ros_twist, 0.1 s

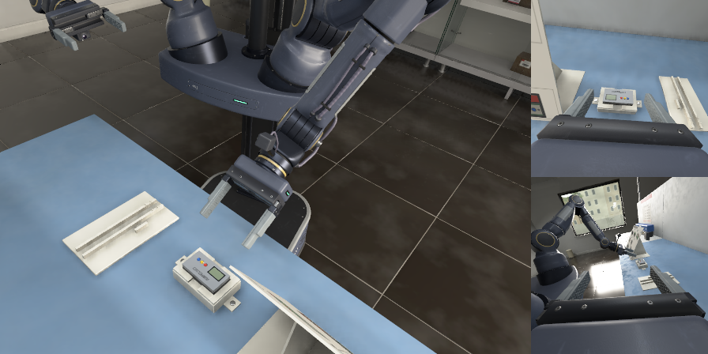R 325 -230 277, 29 95 -7, 95 -30 -11, 110. L 553 237 120, 83 -21 -52, -25 -97 0, 92. Base. Camera 947 460 636, -70 -28 -66, -43 90 7

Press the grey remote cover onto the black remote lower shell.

finished: true
